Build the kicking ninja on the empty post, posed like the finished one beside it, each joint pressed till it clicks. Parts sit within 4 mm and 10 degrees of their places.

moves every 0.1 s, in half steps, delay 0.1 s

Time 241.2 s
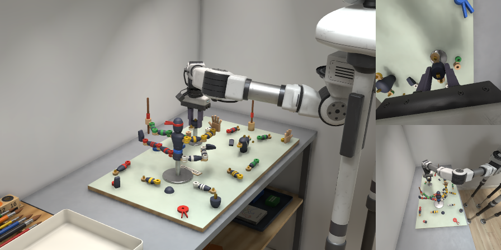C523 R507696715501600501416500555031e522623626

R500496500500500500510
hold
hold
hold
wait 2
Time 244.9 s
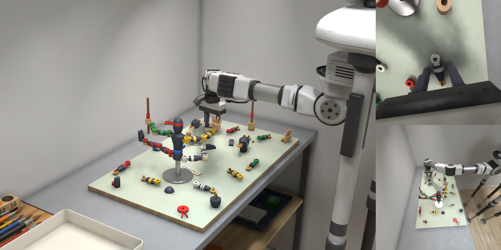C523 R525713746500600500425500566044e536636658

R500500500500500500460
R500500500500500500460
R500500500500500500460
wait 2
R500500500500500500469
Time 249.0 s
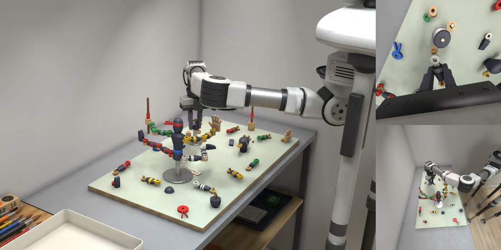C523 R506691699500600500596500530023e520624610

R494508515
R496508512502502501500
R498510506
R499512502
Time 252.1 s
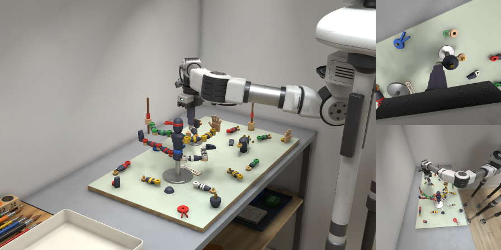C523 R502691708500600500564500577000e521624619

R500520500
R500526500
R501530498
R501532498
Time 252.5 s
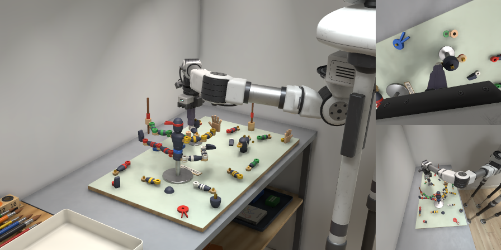C523 R502691708499600501564500577000e521625620

R500530497
R500520497
R501506498498500499536
R501484498
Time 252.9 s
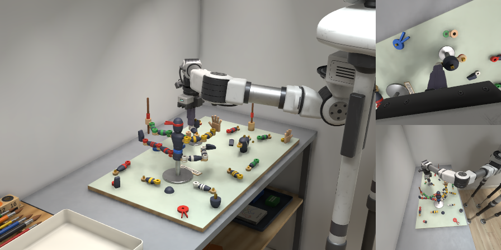C523 R502691708500600501564500577000e521624619

R501460498
R498454499
R500468500
hold
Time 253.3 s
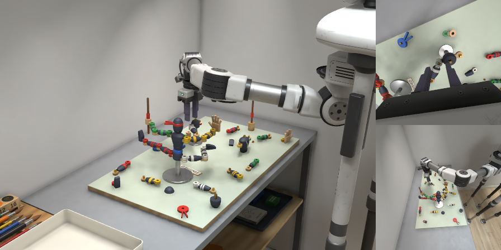C523 R502684708500600500564500577036e521621619

hold
R500500500
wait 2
R488500496500494500500
R472498491502486501500
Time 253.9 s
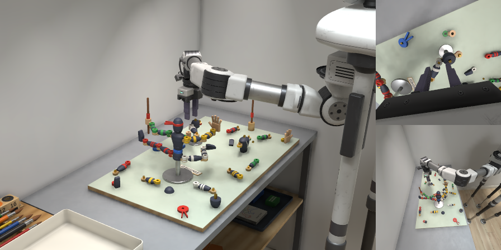C523 R502684708500600500564500577036e521620619

R446500482500474503500
R425500474502462504500
R407498468502454504500
R393498466501452506500
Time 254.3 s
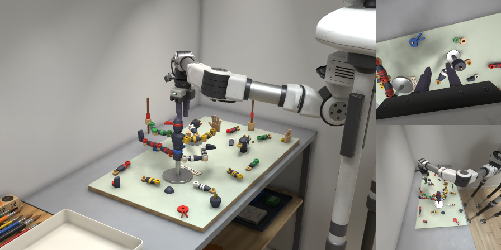C523 R489683704498600501545500589036e521621618

R388498467501454506500
R389498465501456506500
R394500459501458506500
R403504456501462506500
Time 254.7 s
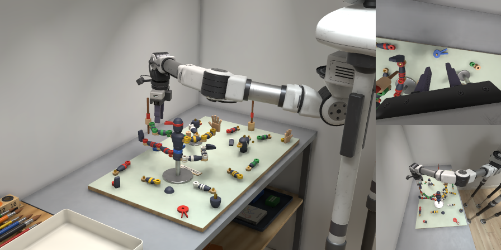C523 R466683696495600501513500599036e522622623

R420510451500466503500
R436516448500468500500
R452524440500464500500
R466532432500456500500
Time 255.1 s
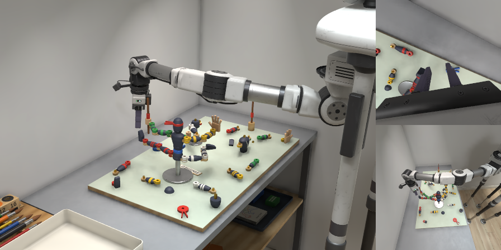C523 R449685685494600499487500599036e522626626

R475540427500448497500
R482546430501442496500
R492552437504436495500
R496554442504434495500
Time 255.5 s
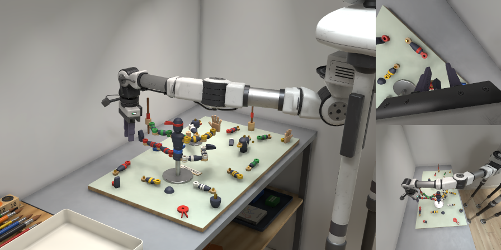C523 R444694670497600498449500586036e520631618

R500550453502440497500
R502544464501448498500
R502530477501464498500
R501518486501478498500
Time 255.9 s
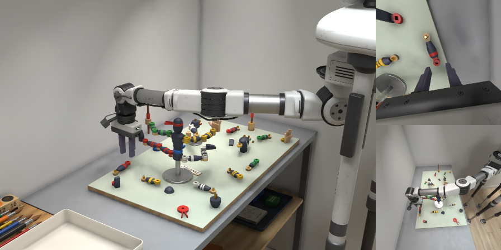C523 R444704660500600500418500557036e520635611

R501508496
hold
hold
hold
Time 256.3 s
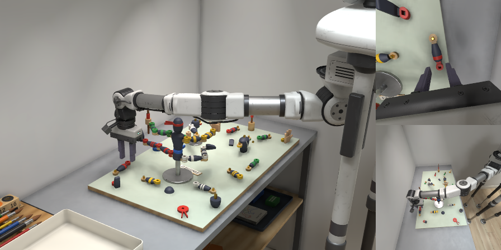C523 R445706659500600500415500552036e520636610

hold
R497510500
R496522502499502502500
R496526502
R499520502
R500512500
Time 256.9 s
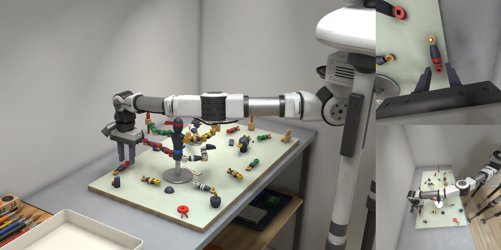C523 R444710660500600500415500553036e520638612

hold
hold
R500500500500500500464
hold
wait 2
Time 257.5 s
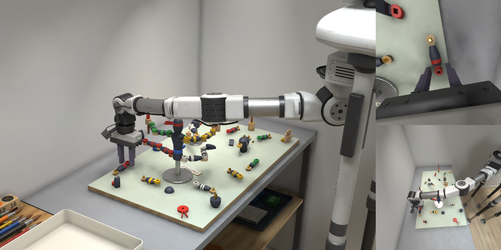C523 R444711660500600500415500553036e520638612

hold
hold
hold
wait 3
R500486500
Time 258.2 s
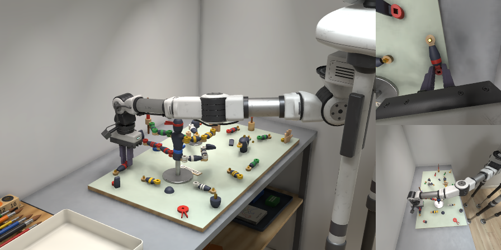C523 R444711660500600500415500553018e520638612

R500470503500504500500
R499454512500520500500
R497448525497538500500
R496446539495558504500
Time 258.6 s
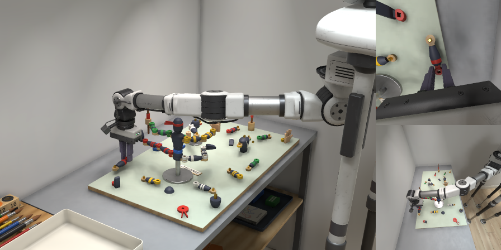C523 R444704661499600500421500561018e520634614

R498450550496572505500
R503454557499580504500
R511460563499582504500
R520468567499580502500
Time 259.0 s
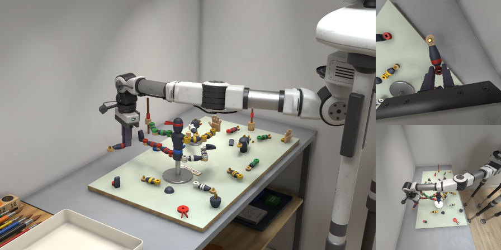C523 R444693672495600498463500593018e521630622

R529472569500580500500
R539478571501580498500
R548482570501578498500
R557486567501578498500
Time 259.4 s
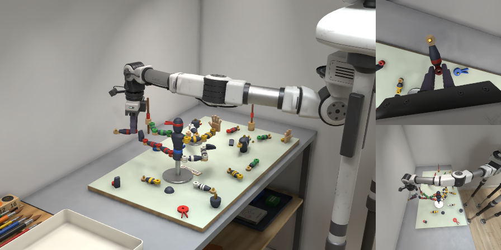C523 R451688687495600501522500598018e522627627

R561488562500576497500
R567492557500576497500
R573494556500576497500
R575496553500576497500
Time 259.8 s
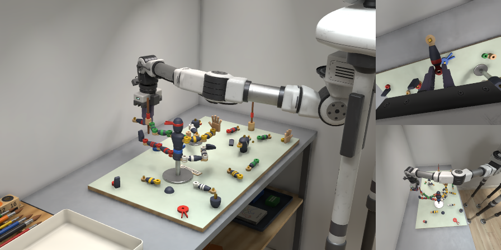C523 R465686700497600503571500570018e522625627

R575496550498576499500
R575498550498576499500
R576498549498576499500
R577500547498576499500
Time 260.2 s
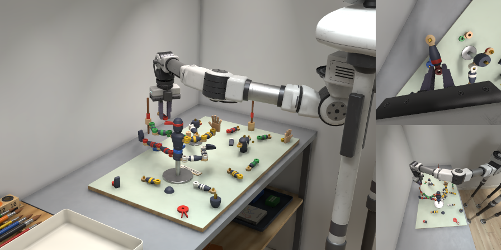C523 R481685711499600502598500521018e523624630

R577502544498576499500
R578504543498576499500
R575506540498574499500
R565506533500566500500
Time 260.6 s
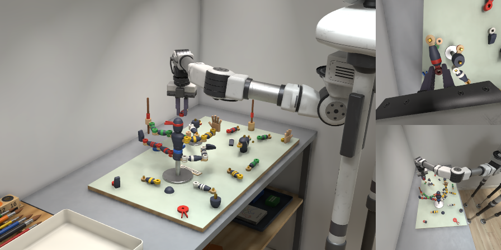C523 R498685721500600501594500465018e524625634

R553506526500554500500
R535506516500538500500
R521504508498522499500
R509502504500510497500
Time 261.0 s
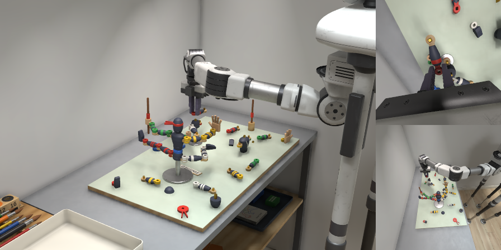C523 R507687726500600500575500434018e525625637

R503500502
hold
hold
hold
R506506492500502503500
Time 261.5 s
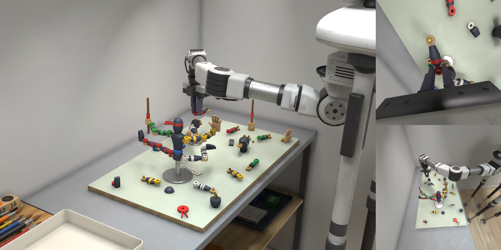C523 R508687726501600500573499432018e525625637

R512510487
R516512482499502502500
R515514484
R511514488
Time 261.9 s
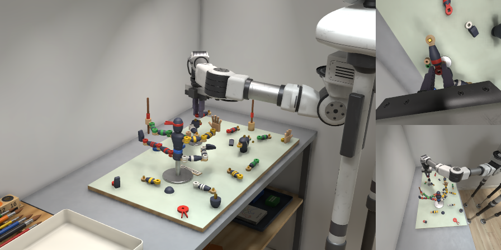C523 R511689723499600500572500431018e524626633

R506510495
R502510497
R501514498
R498514499
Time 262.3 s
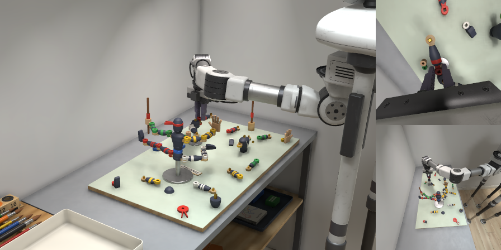C523 R512692722500600500572500431018e523627632

R500514500
R500508500
hold
hold
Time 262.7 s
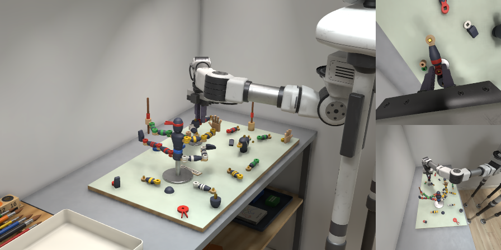C523 R512693722500600500572500431018e523627632

R500510500
R500516500
R500522500
R500526500
R500530500
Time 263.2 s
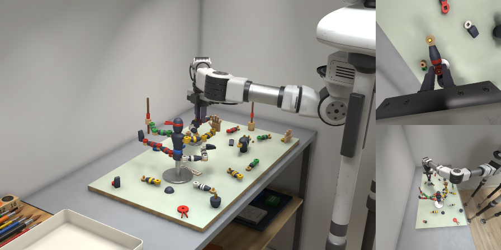C523 R512694722499600500572501431018e523628633

R500532500
R501530498498502499500
hold
hold
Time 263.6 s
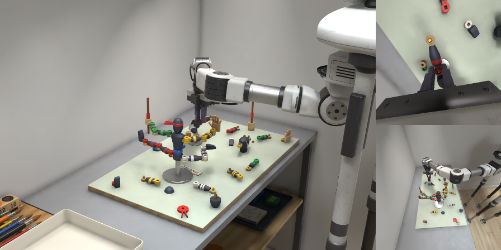C523 R512694722498600500572501431018e523628633

R498522499
R500516500
R500508500
R500502500
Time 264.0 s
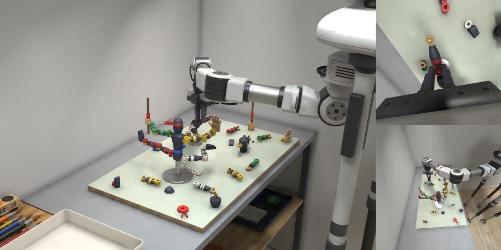C523 R512694722499600500572501431018e523628633

R500498500
R500496500
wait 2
R500496500500500500510
R500496500500500500507
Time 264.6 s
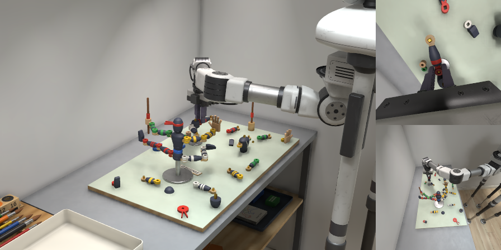C523 R512694722499600500572500431018e523628632

hold
hold
hold
hold
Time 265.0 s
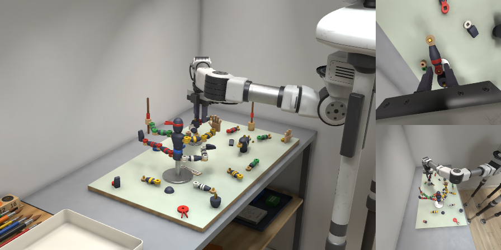C523 R512693722499600500572500431025e523627632

hold
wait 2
R500490500
R501478498
R509472502e500494500
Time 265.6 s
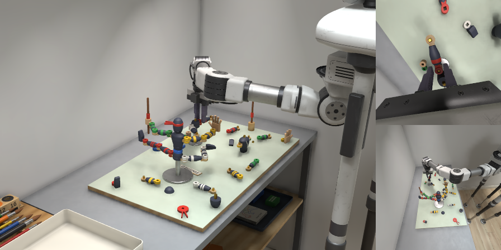C523 R512691722499600500572500431025e523626632

R521474505501500498512
R540480510502502497500
R555488513504502495500
R566500519508500493500
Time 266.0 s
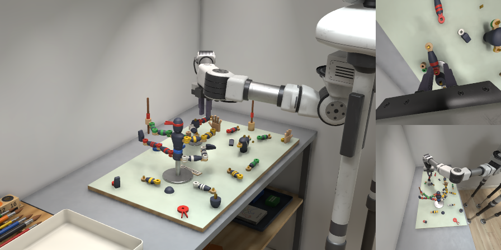C523 R520687724501600502572500430025e524625632

R566512522508500493500
R561524522506500492500
R557532524507498490500
R551544528509496492500
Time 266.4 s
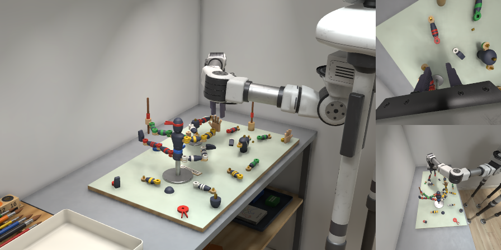C523 R533691729507600507572500431037e524629634

R547552535510496493500
R539556534509496492500
R530554530509496492500
R521540523506496495500
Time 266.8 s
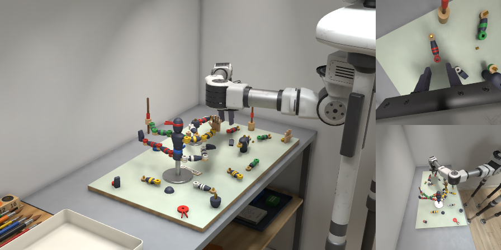C523 R542703736513598514574500433037e525637638

R512524514
R505510506501498498500
hold
hold
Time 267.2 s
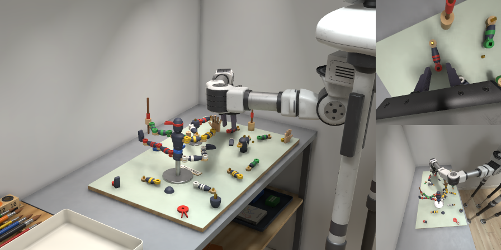C523 R543706738514598515575500434037e526640639

hold
hold
R499512502
R499522502502500501500
R500524503
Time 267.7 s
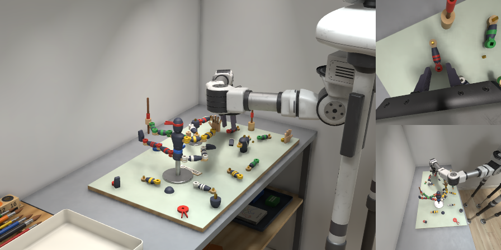C523 R543708738514598516575500434037e526641639

R502520501
hold
hold
hold
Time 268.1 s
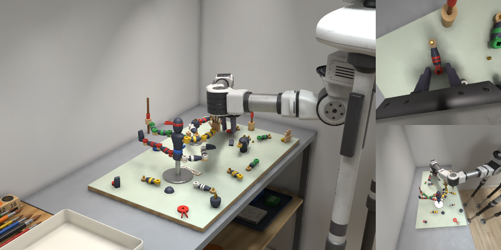C523 R543711738513598516575501434037e526642639

R500500500500500500463
hold
hold
hold
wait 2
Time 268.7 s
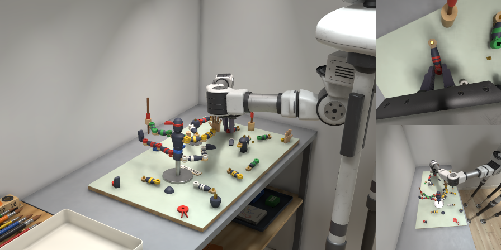C523 R543711738513598516575501434018e526642639

hold
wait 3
R498488499
R494472498
R486452499500496500500
